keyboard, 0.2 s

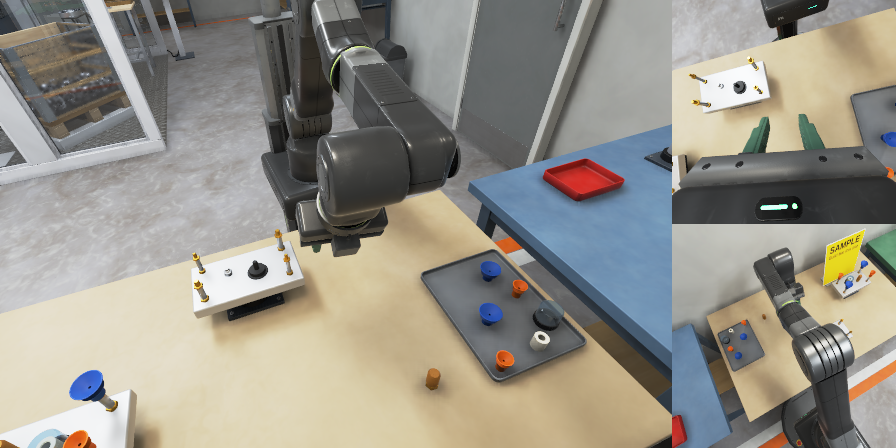R -28 381 391, -17 87 46, 97 7 22, 41. Base. Camera 1479, -4 66 75, 100 6 0

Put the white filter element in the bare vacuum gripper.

> d23 f9 s10 e9 l1
